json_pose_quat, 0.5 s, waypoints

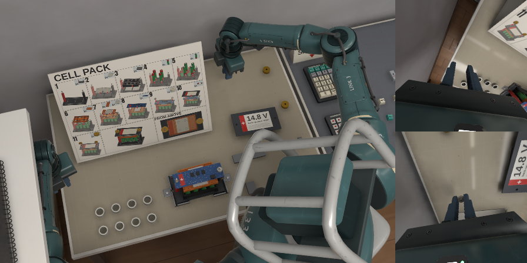R 552 -332 869, 0 0 -100, -94 35 0, 13. L 568 274 917, -1 0 -100, -20 -98 0, 26. Base. Camera 11 309 2144, 32 -31 -90, -67 -74 2
{"right": {"position": [0.552, -0.332, 0.869], "rotation": [0.002, -0.570, 0.822, 0.001], "gripper": 0.013}, "left": {"position": [0.568, 0.274, 0.917], "rotation": [0.001, -0.995, 0.103, 0.003], "gripper": 0.026}, "base": [0.000, 0.000, 0.000]}

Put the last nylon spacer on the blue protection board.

{"right": {"position": [0.402, -0.241, 0.908], "rotation": [0.003, -0.781, 0.625, 0.006], "gripper": 0.010}, "left": {"position": [0.568, 0.273, 0.917]}}
